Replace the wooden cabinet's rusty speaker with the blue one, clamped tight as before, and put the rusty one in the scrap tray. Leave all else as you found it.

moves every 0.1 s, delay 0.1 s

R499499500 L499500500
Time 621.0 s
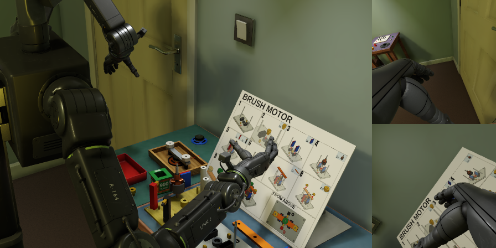C527 R540660538493484598600499507081t513490603i518589604m503590605r489590602l476588586e472667437 L450653644531588535577499436081t513510603i518411604m503411605r489410602l476412586e407563633

Lm500501500
Li498500500m500516499r500509501l500502501
Li497500500m500537488r500536496l502520506
Li496500500m501547468r502553473l505545497
Li497500500m502534463r502543457l506551473
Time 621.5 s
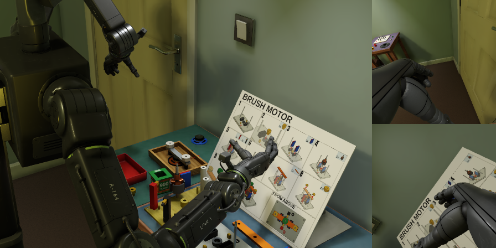C527 R540659539493484598600499507081t513490603i518589604m503590605r489590602l476588586e473667437 L450653644531588535577499436073t513510603i515411604m503439599r489435601l478425591e407563633

Lr502519463l503531461
Ll501510471
Lm500501495l501500489
Lm500500496r500500496l501500495
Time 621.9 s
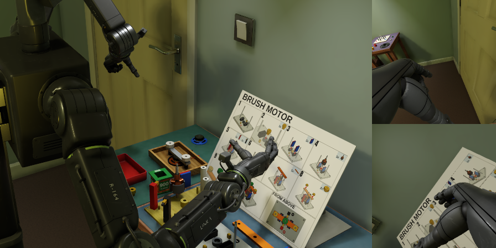C527 R540659539493484598600499507081t513490603i518589604m503590605r489590602l476588586e473667437 L450653644531588535577499436061t513511603i513411604m505463566r491467559l482468554e407563633

Lr500500498l501500498 B497496499
Lr500500498l500500498 B491484495
B483470490
L499496493 B477460486
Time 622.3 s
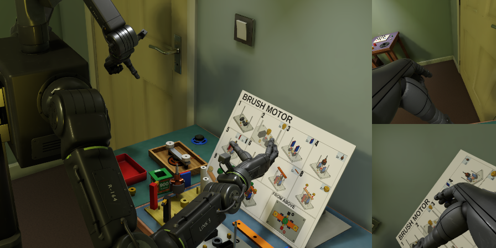C527 R540659535494484599600499506081t513490603i518589604m503590605r489590602l476588586e472667434 L451654641531588534576498435061t513511603i513411604m505463563r491467557l482468551e407563630

Lr500499499 B475458485
B478462487
B484472491
B492487496
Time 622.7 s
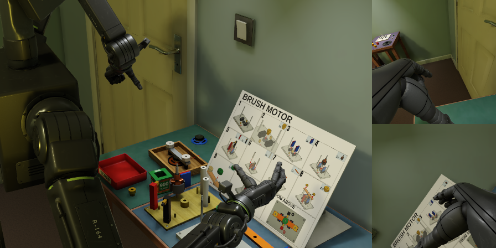C527 R540659508498483599600499502081t513490603i518589604m503590605r489590602l476588586e468666412 L455652617533588535574499432061t513511603i513411604m505463563r492466556l482468551e411562611

hold
hold
hold
hold
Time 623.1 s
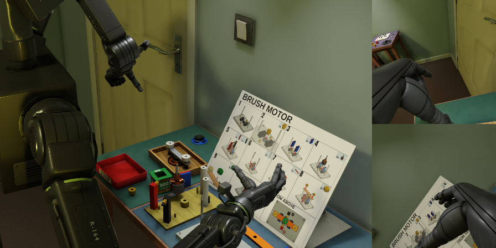C527 R540659506498484599600499502081t513490603i518589604m503590605r489590602l476588586e467667408 L455653616533588533573498432061t513511603i513411604m505463563r492466555l482468551e411563607

hold
hold
hold
hold
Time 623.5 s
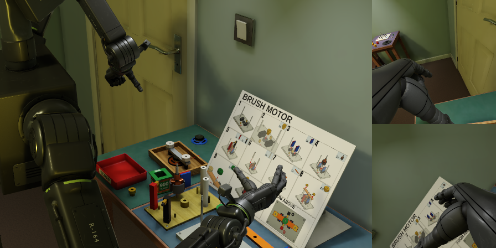C527 R540659505498484599600499502081t513490603i518589604m503590605r489590602l476588586e467667408 L455652615533588534573499432061t513511603i513411604m505463563r492466555l482468551e412563607

hold
L496500501499497499500
L491500503496492496500e490499502
L485501507493485492500e481498503
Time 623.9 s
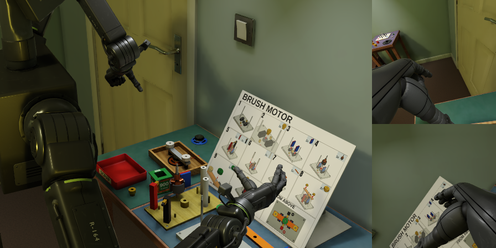C527 R540659505498484599600499502081t513490603i518589604m503590605r489590602l476588586e467667408 L455653615533588534574498433061t513511603i513411604m505463563r492466555l482468551e412563607

L479503511488478488500e470497504
L474505512484470484500e461499506
L472508510479462479500e451502507
L473510507475455474500e444507508
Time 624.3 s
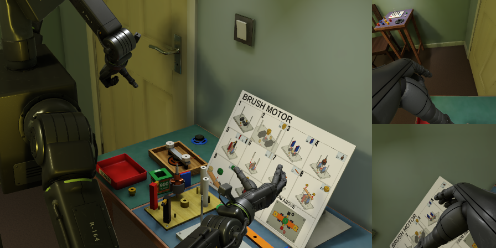C527 R540659505498484599600499502081t513490603i518589604m503590605r489590602l476588586e467666408 L450654618536588531585483450061t513511603i513411604m505463563r492466555l482468551e403562608

L478512502470448468500e437514508
L487513498466442464500e433522509
L498513494461437460500e432532510
L511511493456433457500e434543511
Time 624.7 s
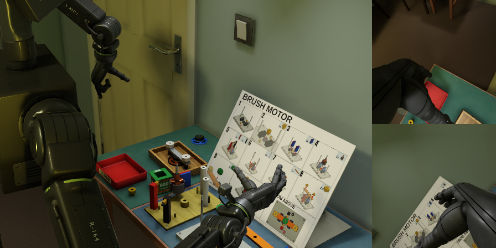C527 R540659505498484599600499502081t513490603i518589604m503590605r489590602l476588586e467666408 L443657619548583528585447510061t513511603i513411604m505463563r492466555l482468551e383565611

L524508494451430456500e439554512
L535504497447429458500e447563513
L544502501442429461500e461571515
L550503505438431465500e474575516
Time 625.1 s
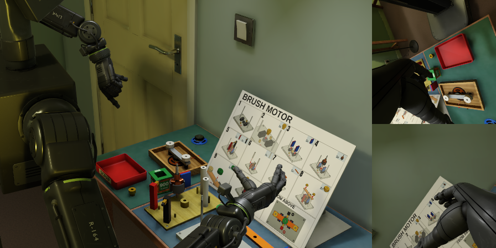C527 R540659505498484599600499502081t513490603i518589604m503590605r489590602l476588586e467666408 L451660618564569533506453588061t513511603i513411604m505463563r492466555l482468551e363580614

L553508507436434472500e491577518
L555515507435438479500e507572519
L556523503436443488500e525565520
L554531498439449496500e537557520
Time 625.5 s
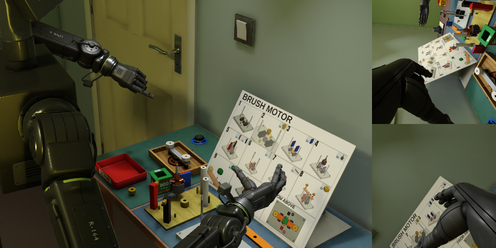C527 R540659506498484599600499502081t513490603i518589604m503590605r489590602l476588586e467666408 L468663620563572530436526573061t513511603i513411604m505463563r492466555l482468551e358604620

Re501499500 L551538492444454504500e547545519
L545541487451459510500e554532517
L539543484458462516500e561517516
L530544484466465522500e564502514
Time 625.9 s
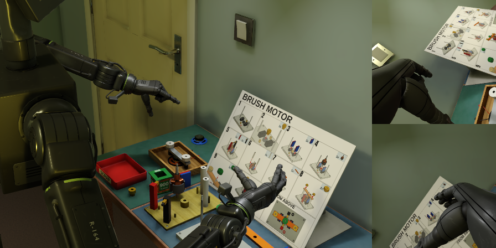C527 R540659506498484599600499502081t513490603i518589604m503590605r489590602l476588586e467666408 L483675618550586508413549508061t513511603i513411604m505463563r492466555l482468551e370621626

L517540489476468524500e559491510
L506534495484471525500e554485506
L498527502491473524500e548481503
L492520508496475522500e542478501
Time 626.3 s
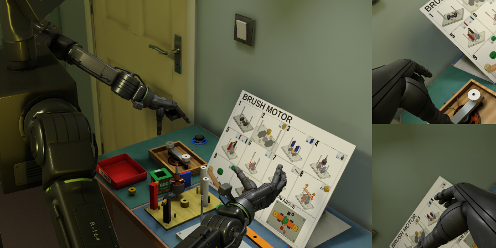C527 R540660505498484599600499502081t513490603i518589604m503590605r489590602l476588586e467666408 L489688614526597495409522465061t513511603i513411604m505463563r492466555l482468551e389620630

Re501498501 L489514513500478519500e535476499
L488508514502481516500e527478498
L488504514503485512500e520480498
L491501511503489509500e515485498
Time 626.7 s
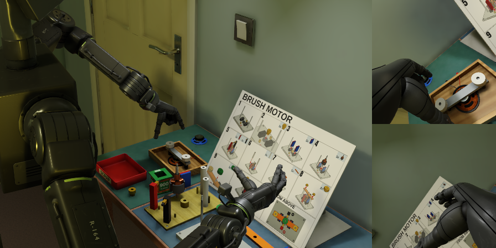C527 R540659505498484599600499502081t513490603i518589604m503590605r489590602l476588586e467666408 L486693618508600497417505445061t513511603i513411604m505463563r492466555l482468551e401613630

L494500507e511490498
Le506496499
hold
hold
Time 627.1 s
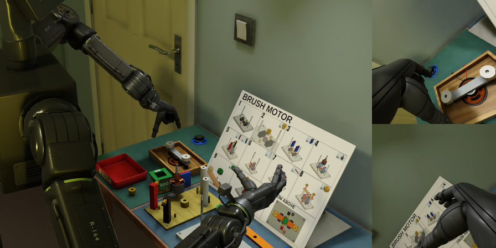C527 R540660505498484599600499502081t513490603i518589604m503590605r489590602l476588586e467666408 L483694621500600500422500437061t513511603i513411604m505463563r492466555l482468551e404610629

L499499499
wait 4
L498498499
hold
hold
hold
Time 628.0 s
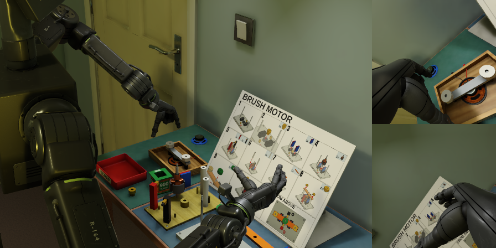C527 R540659505498484599600499502081t513490603i518589604m503590605r489590602l476588586e467666408 L483693620500600500422500438061t513511603i513411604m505463563r492466555l482468551e404610629

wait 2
R499499499e500503500 Le500501500
Re501507500 Le499504500
R499498499e502511499 Le497507500
Re503515498 L500498500e495510500
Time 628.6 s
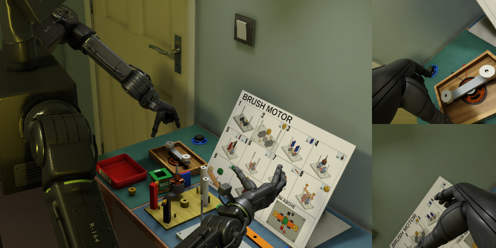C527 R540659505498484599600499502081t513490603i518589604m503590605r489590602l476588586e467667408 L483693620500600500422500438061t513511603i513411604m505463563r492466555l482468551e404610629

Re504517498 Le493513500
R499499500e505519498 Le492515500
Re505520498 L499499499e492516500
Re506521498 Le492516499
